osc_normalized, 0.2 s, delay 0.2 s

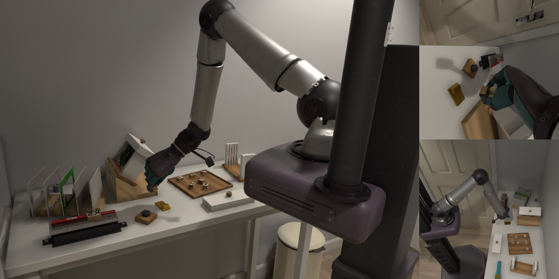R 546 115 85, 53 11 -84, -20 98 0, 8, tips 15 29 124, 16 61 126, 6 45 63, -10 42 56, -22 42 51. Base. Camera -237 653 533, 67 -68 -29, -70 -71 4

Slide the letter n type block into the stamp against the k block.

[-0.022, 0.306, 0.014, -0.010, -0.011, 0.496, 1.00, 0.000, 0.000, 0.000, 0.000, 0.000, 0.000, 0.000, 0.000, 0.000, 0.000, 0.000, 0.000, 0.000, 0.000, 0.000, 0.000, 0.000, 0.000]
